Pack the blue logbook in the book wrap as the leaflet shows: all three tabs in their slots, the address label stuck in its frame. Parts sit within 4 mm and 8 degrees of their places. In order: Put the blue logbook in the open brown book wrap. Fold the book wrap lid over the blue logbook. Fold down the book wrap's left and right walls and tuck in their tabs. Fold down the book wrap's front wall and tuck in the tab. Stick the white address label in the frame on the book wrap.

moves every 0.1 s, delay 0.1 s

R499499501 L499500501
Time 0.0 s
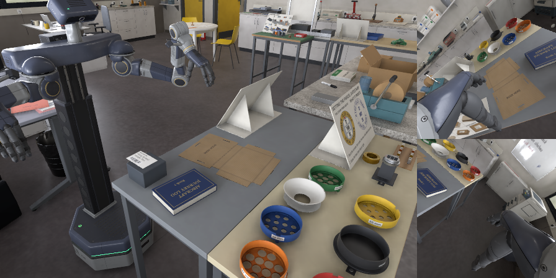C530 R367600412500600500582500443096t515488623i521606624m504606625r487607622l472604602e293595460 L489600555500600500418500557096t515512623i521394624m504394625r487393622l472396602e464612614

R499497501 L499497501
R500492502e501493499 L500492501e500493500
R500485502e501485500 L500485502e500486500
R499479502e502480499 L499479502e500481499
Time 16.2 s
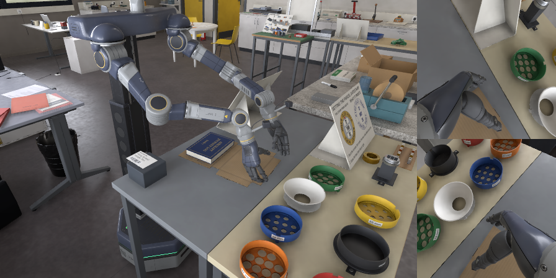C530 R560661477564570531479555419096t515488623i521603625m504606625r487607622l471604602e454601480 L581661508494570429432445451096t515512623i521394624m504394625r488393622l473399604e528602600

hold
R499500500 L499501500
R499500500 L499500500
hold
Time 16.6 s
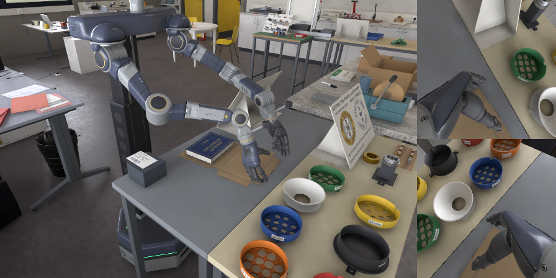C530 R560662477564570531479555419096t515488623i521603625m504606625r487607622l471604602e455601481 L581662507494570429432445451096t515512623i521394624m504394625r488393622l473399604e528602600

hold
hold
hold
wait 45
Le505491499
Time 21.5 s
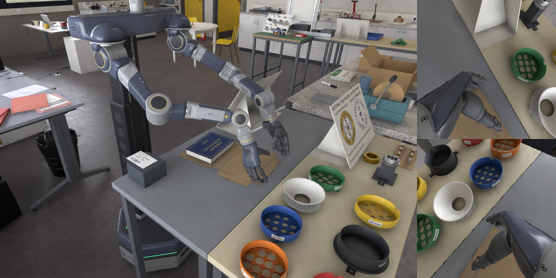C530 R560662477564570531479555419096t515488623i521604625m504606625r487607622l471604602e455601481 L581662507494570429432445451096t515512623i521394624m504394625r488393622l473399604e528602600

Le510483499
Le510480498
Le509479497
Le508479495
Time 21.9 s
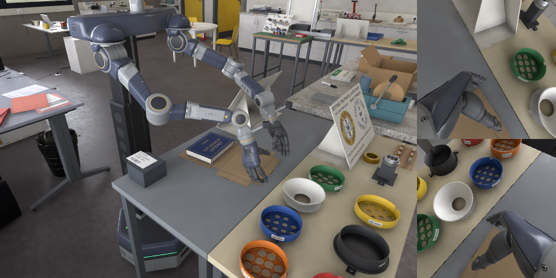C530 R560662477564570531479555419096t515488623i521604625m504606625r487607622l471604602e455601481 L581662507494570429432445451096t515512623i521394624m504394625r488393622l473399604e531596600

Le507479494
Le506479492
Le505479491
Le503485492
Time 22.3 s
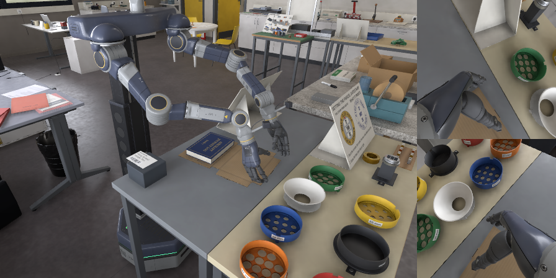C530 R560662477564570531479555419096t515488623i521604625m504606625r487607622l471604602e455601481 L581662507494570428432445451096t515512623i521394624m504394625r488393622l473399604e536584598

hold
hold
hold
hold
R497508502 L496508502
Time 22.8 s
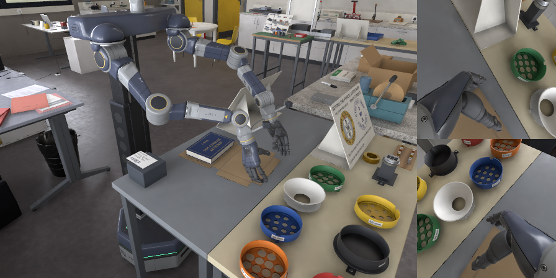C530 R560662477564570531479555419096t515488623i521604625m504606625r487607622l471604602e455601481 L581662507494570429432445451096t515512623i521394624m504394625r488393622l473399604e536583597

R496516503 L494516502501500499500
R496515502 L495515501
R498509501 L497510500
R498505501
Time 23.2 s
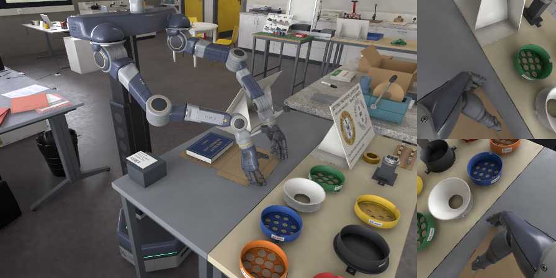C530 R559667477564570530479555419096t515488623i521604625m504606625r488606622l471604602e454603482 L580667508495570429432446451096t515512623i521394624m504394625r488394622l472399604e535585597

hold
Rr498502499 Lr498498500
Rr497503499
R500503501r497504499 L498503499r497497499
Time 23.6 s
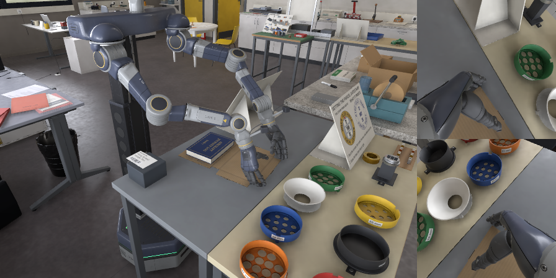C530 R559667477564571530478554419096t515488623i521604625m504606625r489604622l471604602e455603483 L580667508495571430432446450096t515512623i521394624m504394625r489395622l472399604e535586596

Lr497497499
Rr497505499 L498503500499500501500r497497499
Rr496505499 L498503500
Lr496496499
Rr496506499
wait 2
Lr496495499
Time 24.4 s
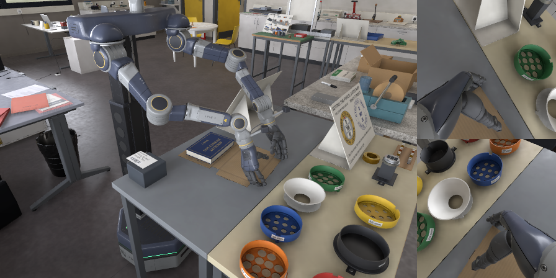C530 R559667477564571530479554418096t515488623i521604625m504606625r488606622l471604602e455603483 L580667508496571430432447451096t515512623i521394624m504394625r488394622l472399604e535586596

Rr496506499
Rr496506498
hold
Rr496507498 Lr496495499
hold
Lr495494499
hold
Rr496507498
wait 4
Lr495494498
hold
R499504501r496508497 L497503499
R500502503 L496501498
R501502505 L495501496r496494498
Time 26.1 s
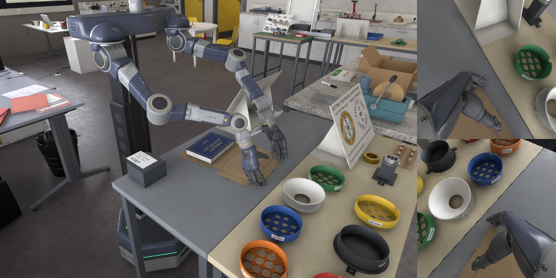C530 R560667478564571530479554419096t515488623i521604625m504606625r487608621l471604602e456603483 L580667507496571430431447451096t515512623i521394624m504394625r487392621l472399604e535586595

R502502506 L494502495
R502503507r497503499 L493502494r497498499
R503503507r497500501 L493503494e499500493
Rr497498502 L494503495r497503501
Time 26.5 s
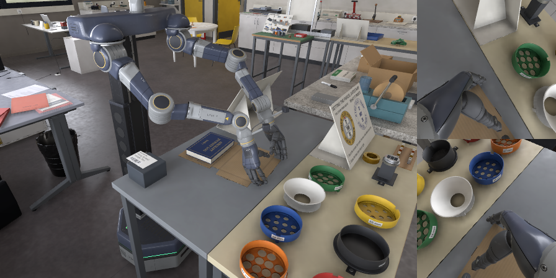C530 R561666480564571529478553418096t515488623i521604625m504606625r487615618l471604602e457602484 L579667506496571430431447450096t515512623i521394624m504394625r486386619l472399604e534586594

R501504504r497495502 Lr497505502
R500502503r498493503 L497501498r498506503
R500500503r498492503 L497498498r498507503
R500495501r498493503 L497495498r499507503
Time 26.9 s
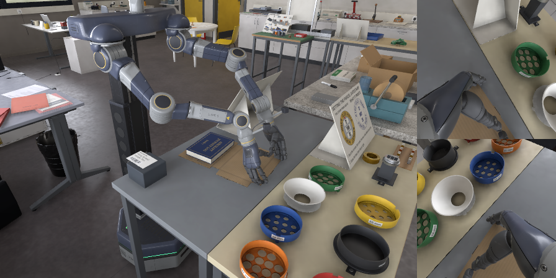C530 R561666480564571529478553418096t515488623i521604625m504606625r486611620l471604602e457602485 L578666505496571430432447450096t515512623i521394624m504394625r486388620l472399604e535584593

R500491501r499493502 L497491499r499508502
R498483502501500498500r500492502 L496483500498500500500r501509503
R497475504500500497500r501491502e496493490 L494474500498500499500r501510503
R495465506r501491502e495491487 L491465501498500499500r502510503
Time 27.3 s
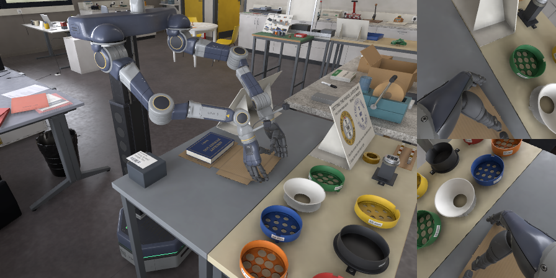C530 R561662480564571530478554419096t515488623i521604625m504606625r485611621l471604602e456602483 L578662505496571429432447450096t515512623i521394624m504394625r485389620l472399604e536583595

R492457509500499497500r502490502e493492485 L488457503498500499500r502511503
R487454512499499496500r502490503e489494483 L483454507497500498500r502512503
R482452516497500494500r502489503e486495483 L478452510495501496500r502513503
R477454520496500492500r502489503e484498484 L472454513494501494500r502513503
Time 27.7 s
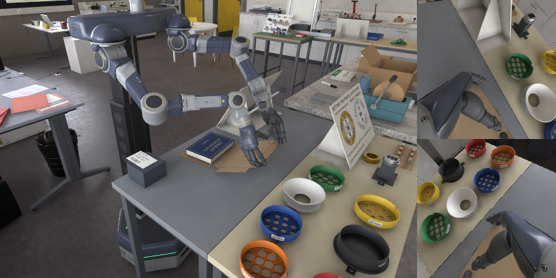C530 R555641484568568526481551416096t515488623i521604625m504606625r486610621l471604602e450598474 L573641509500569427429449452096t515512623i521394624m504394625r486390621l472398604e539569606

R473457522496499490500r502488503e482501486 L468458516493501492500r502514503
R469462525495499490500r502487503e482504489 L464463518492501492500e499495533
R468467526495499490500e484505492 L463467519492501492500r501514503e497516536
R478479519497499492500r501486503e490504495 L473478512494501495500r500514503e497519524
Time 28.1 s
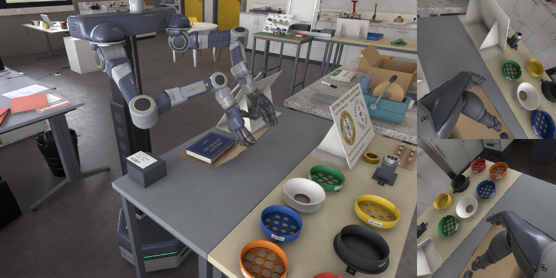C530 R544626491575562521487546412096t515488623i521604625m504606625r488610620l471604602e444598469 L561626517508563422423454455096t515512623i521394624m504394625r489391621l472398604e539563617

R492491510r501486504 L487491503496501498500r499515503
Rr501485504 Lr500515503
hold
Rr501484504 Lr500516503
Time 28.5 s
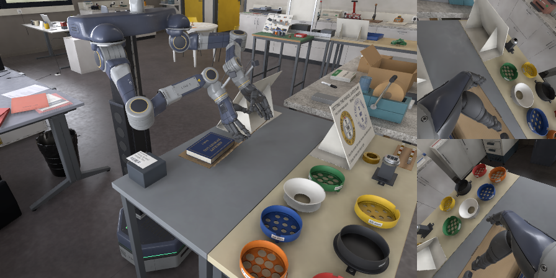C530 R540622494578559520488544411096t515488623i521604625m504606625r488610621l471604602e441599468 L558622520510560420421456457096t515512623i521394624m504394625r488391621l472398604e538567623

hold
R498497506r501483503 L492496498
R486490515499499495500e494516507 L479490506496501498500r500517504e497517511
R471482525496499491500r501483503e487533515 L465482517493501494500e491536524
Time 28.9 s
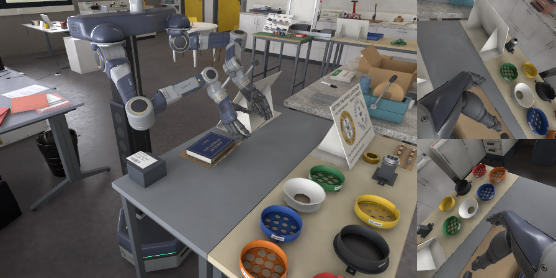C530 R539621495578559519489544411096t515488623i521604625m504606625r488609621l471604602e441599468 L557622520511559420421457457096t515512623i521394624m504394625r487391621l472398604e538567624

R461480532495498489500r500483503e482542522 L455481524491501491500r500518504e485548528
R458482534494499488500r499483503e479543527 L452484526491501491500r499518504e480554525
R461488531495499489500r499482504e479539530 L456489524492502493500e476552521
R467495526497499492500e479534529 L462494519493502495500r498518503e475546517
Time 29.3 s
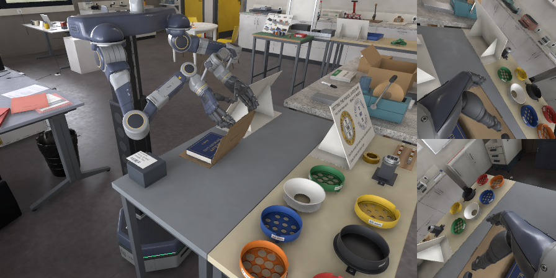C530 R522613506586549514495535407096t515488623i521604625m504606625r488608621l471604602e434615476 L540614532519549415415465461096t515512623i521394624m504394625r489392621l472398603e532585635

R481501516499499495500e482524523 L476501509495501497500r497517503e479534511
R495506508500499496500e485515515 L490506500496501499500r497517503e485523506
R501510503r497483503 L496510496497502500500e487518506
R502513502501498498500 L497512495497502501500r497517503e487516506
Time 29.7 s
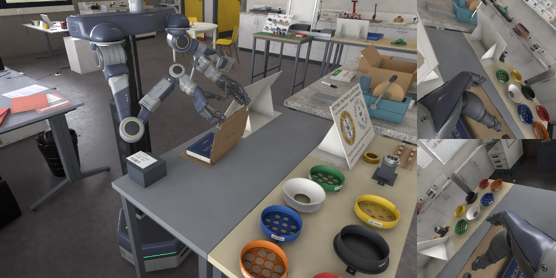C530 R516613510589543511497531405096t515488623i521604625m505606625r490606622l471604602e427625485 L534613537522544413413469462096t515512623i521394624m505394625r489393621l472398603e524599640

R501514503 L496513496m498499500e487515505
R499514504m497501500r499495501 L495514499m497499500r499505501e486516505
R493511506503500500500m494499500r500512498 L491512504m496501501r501494499e483518507
R487508510r501514497e485512515 L486508508m496502501r501491499e479519509
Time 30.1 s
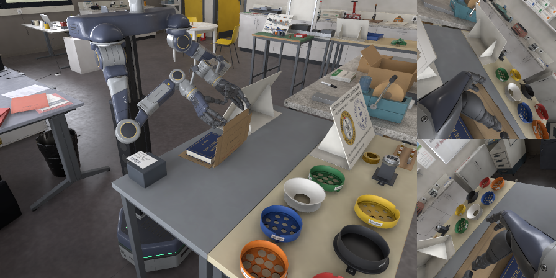C530 R516618511590542512499531405096t515488623i521604625m508608625r487594624l471604602e422628486 L533618536521542412412469464096t515512623i521394624m508392625r486407624l472398603e518605642

R481505513m495498500r501510498e481515523 L481505512500500502500m495503501r501488498e476519509
R479504514502500501500m495498501e484512520 L479504513m495503500e476517509
R486503509 L485502508500500502500m495502500e485510506
R496502502502500502500 L496501501501500502500m496501500e495504500
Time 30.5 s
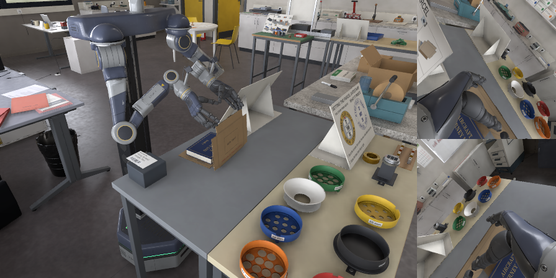C530 R508620516590542513498532405096t515488623i521604625m503607625r488607622l471604602e415633494 L525620541521542412413467464096t515512623i521394624m503394625r487394622l472397603e508614646

R512499488504500505500 L515498493504500505500e507502489
R525495477507500509500m498499500 L530494485506500509500e519498477
R529490473508500511500m499501500 L535490482507500512500e528491471
R528488473508500512500 L534488483508500512500m500498500e531483470
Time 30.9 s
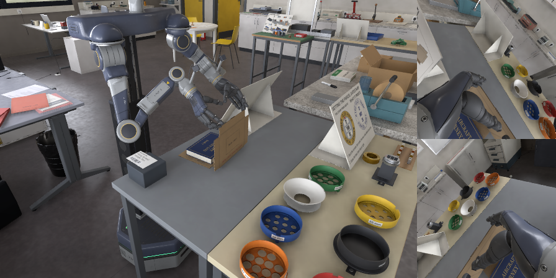C530 R515619510585550516495538408096t515488623i521604625m502603626r488607622l471604602e422630491 L534619537516550415416462462096t515512623i521394624m502396626r487393622l472397603e512614641

R522487476508500512500m500503499 L529488487508500512500e529478474
R516488479509500512500t500506501i500497500m501499499r500497500l501498501 L525488491508499512500m501498500e526476477
R518495476508500512500i500495501m502496500r500495500l501497502 L526494488511497509500m502499500e526474470
R522503472506500511500i500497500m502495500 L529502482514495506500e524473462
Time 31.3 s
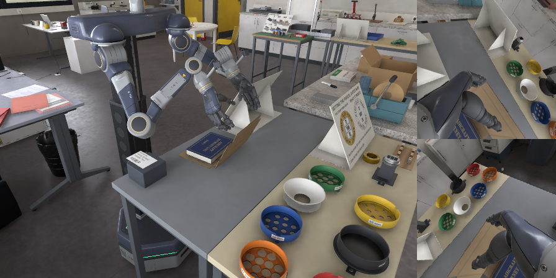C530 R525615499575562523486548413096t515492624i521600626m503604625r488604622l472603603e437619483 L547615531507563423424453455096t515512623i521394624m502394626r487393622l472397603e525605629

R515504478504501507500t500505501i500504499m501499500r500496500l500497502 L520503485510495503500e515482472
Rt500509502i500503499m500499500 L506501494
R498499500t500499500i500503498m500498500r500499500
hold
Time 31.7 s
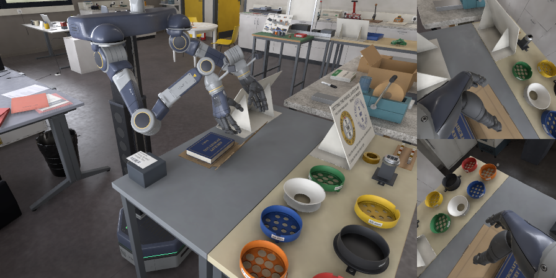C530 R531616492569568526481551416086t515499625i521598626m504601625r488600622l472599605e442614480 L554616526507572431429455446096t515512623i521394624m504394626r487393622l472397603e531597618

Rt500495499i500501499
R500500500500500500500
R506503495500500502500t500505500i500495500m500495500r500496500l500498501 L506503495501500501500t500499500i500501500r500505500l500502501
R518507487501501504500 L518507486504499502500t500492502i500504501m500502500
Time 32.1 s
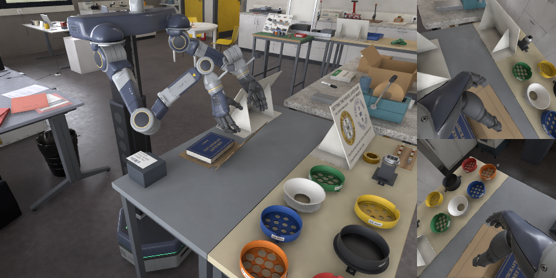C530 R531616492569568526481551416090t515494624i521599625m504599625r488600622l472599605e442614480 L554616527507572431429455446096t515512623i521395624m504394626r487394622l472397603e531597619

R528511481502501505500t500505500i500494500m500495500r500490500l500492504 L527510479506498503500t500498501i500504501r500501500l500502501
R531512479502501506500t500505500i500494500m500495500r500496500 L529512477507498503500t500493501i500507501m500510500r500504500l500503501e507485471
R528515482501501507500t500512500i500488500m500488500r500491500l500491502 L526515479507498503500t500488500i500513500m500511500r500511500l500505502e505486471
R522521487502501507500t500512500i500489500m500488500r500489500l500492501 L520521483507498503500i500511500m500511500l500505502e501492471
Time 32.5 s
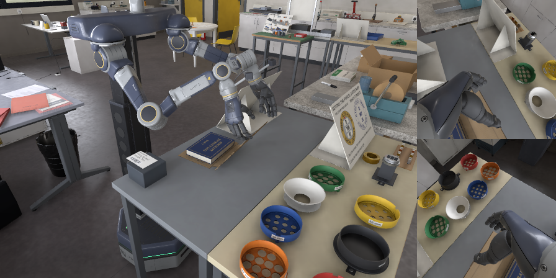C530 R543622484563573527475551418074t515502624i521590625m504591625r488592622l472591608e449608481 L566622518505578438432457440088t515505625i521402626m504401626r488400622l473405607e534593609

R511525496502501507500t500511500i500489500m500488500r500489500l500494500 L507526490507498504500t499490500i500510500m500511500r500510499l499506502e498499477
R496526509502501506500t500503500i500495500m500495500r500495500l500494500 L490526500506498504500t500495500i500503500m500503500r500507500l499503501e496506488
R485517516502501504500t500503500i500497500m500496500r500496500l500495500 L478517508504499502500t500485500i500508500m500505500r500505500l499501500e496509500
R480500517t500503500l500499500 L474501511502500501500t501485499i500508499m500504499l498497499e498506507
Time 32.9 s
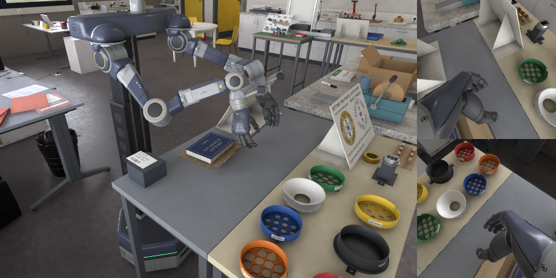C530 R545633485555579529469551420050t515514624i521578625m504578625r488580622l473582609e453607484 L566633516502585447437460434062t515490625i521415626m504411626r488413622l474414610e533593601

R478488516500500501500t500505500i500497500l500498500 L476488514t500489499m500505499l499496499e501501509
R478484515t500508499i500494499m500497499l500498500 L477485515t500508500i500496500m500502500r499502500l500502500
R475484517t500501500i500500501m500499500 L475484516r499503500l500501500
R468483521t500498500i500502500m500501500e491507499 L468484521l499500499
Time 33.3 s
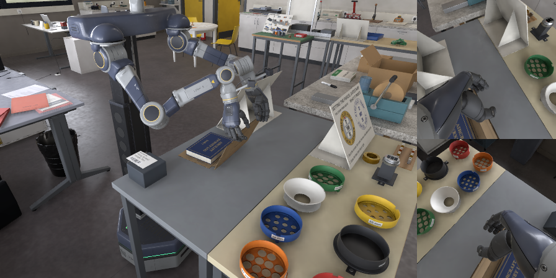C530 R537628491554579529468551420040t515520624i521573625m504576625r488578622l472580609e451609483 L558628522502585447437460434053t515485624i521418625m504416625r488413622l473415610e533594604

R462484526e489510500 L461485526l499498499
R459487528l501499501e489506495 L458488528
R459492528e487491477 L458494528l500499500e496508514
R460498527e487480468 L460499526e500498516
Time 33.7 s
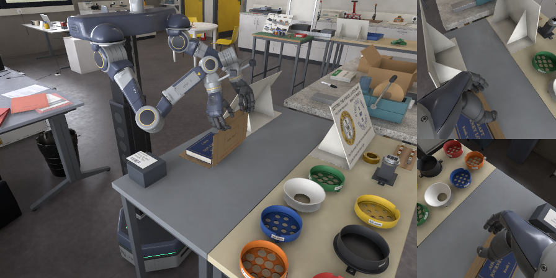C530 R518622504555579528468551420045t515517624i521576625m504577625r488578622l472581610e444611479 L539622535502585447436460434060t515491625i521415625m504415625r488414622l472413609e532597613

R460504525501500501500e488480473 L462504524501500501500e505488516
R462509524502500503500e491485481 L463509524502500503500e505487515
R464513523503500505500l502499500e493491488 L465513524503500505500r499502500e502491512
R467516522504500506500e493498494 L468516522504500507500e502493509
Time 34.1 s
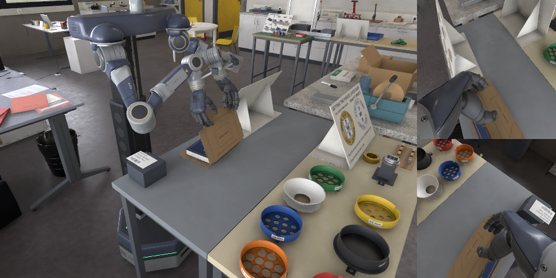C530 R504625514553580529467551421045t515517624i521576625m504577625r488578622l472579610e441605472 L524625544500586448437460433060t515491625i521415625m504415625r488415622l472412609e533594619

R470519520506500508500l502500499e492506499 L471520520506500508500e500496507
R473523518507499509500r499500500e490513504 L473524518507500509500e497506506
R475527516506499509500l503499499e487517506 L475527516506500510500r499500500e493514506
R477530514505500509500e485517507 L477530514506500509500r498499500l503501500e491516507
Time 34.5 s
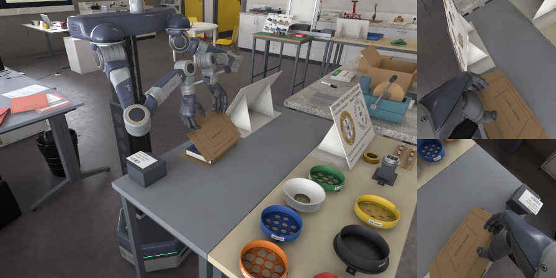C530 R490637523542583537460554426045t515517624i521576625m504577625r489577622l470580609e436610472 L511637554488589456443458429060t515491625i521415625m504415625r489417621l469411609e532595624

R480532513505500508500r498500500e484516507 L480532512505500508500r498498500l504502500e491515507
R483533511505500507500l505498500e483515506 L483533509504500507500r498497500l505503501e491514507
R486532509504500506500e484514505 L486533508504500505500l506504501e491513507
R488531508l506497500e484511505 L489533507r497497501e490513507
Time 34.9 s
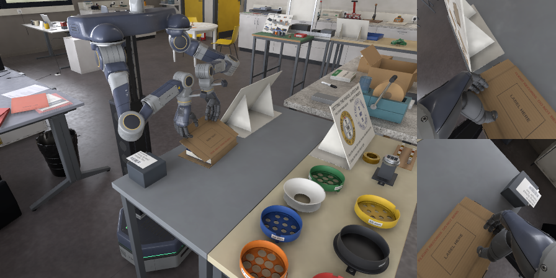C530 R482651528534584543455554429045t515517624i521576625m504577625r488577621l469580609e428617474 L503651559479590463447457426060t515491625i521415625m504415625r488417621l470409609e528601627

R491525506r497501500e487508503 L491526505r497496501l506506501e489515507
R495512503l507497500 L495513502r497495501e493510504
Lr497494501l505506501
Rl507496500 L499500499
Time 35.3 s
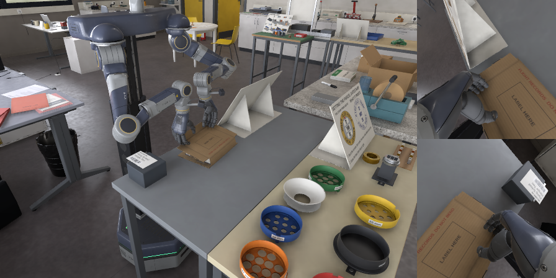C530 R480658530534584543454554429045t515517624i521576625m504577625r488577621l470580609e424619475 L501658561479591463447458426060t515491625i521415625m504415625r488418621l473410608e525605629

Rr497502501 Lr498493500l504506501
R500499500 L500500498l504507501
R503499498l507495500 L503500496r498492500
R506499496l508495500 L506499494l502508502
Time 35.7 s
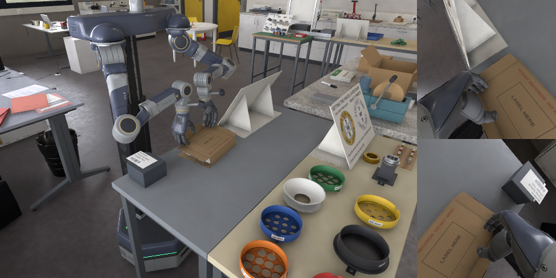C530 R481658529533584543454554429045t515517624i521576625m504577625r488577622l470580609e425619475 L502658560479591464447458426060t515491625i521415625m504415625r487414622l475411608e525605629

R507499495r497502500 L507499493
R506499496 L506500494l502508502
R504499498l509495499 Lr499499500l503508501
Ll502507501
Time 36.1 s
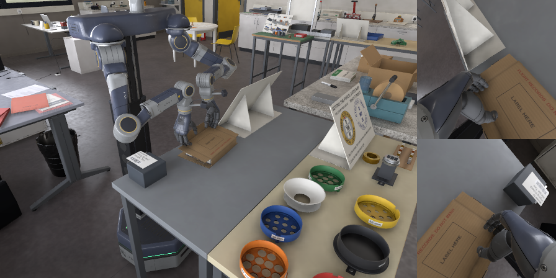C530 R483658528533584543454554429045t515517624i521576625m504577625r487577621l471580609e425618475 L504658559478591464447458426060t515491625i521415625m504415625r486411622l475412609e525604628

Rl510495499 Lr500501500l502507501
Ll502507501
Rl510496499 L507497495499501499500t500503500i500497500m500497500r500498500l501505502
Rr497503501l510496499 L523492489498504498500r500498500l500504502
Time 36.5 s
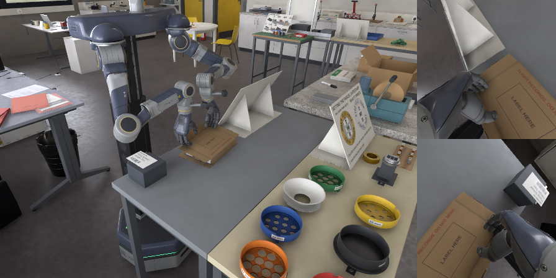C530 R483658528533584543454554429045t515517624i521576625m504577625r487577621l472579609e425618475 L504658559478591464447458426061t515491625i521415625m504415625r487412622l476412609e525604628

Rl510496499 L537492487498508497500t500507500i500493500m500493500r501495500l499501501e510483500
L543499489499511496500i500495500l497492498e511480505
Rl510497499 L539507493499511495500t500505500i500496500m500495500r501497500l497490497e506486505
Rl509497499 L525514497499507496500t500503500i500498500e501495504
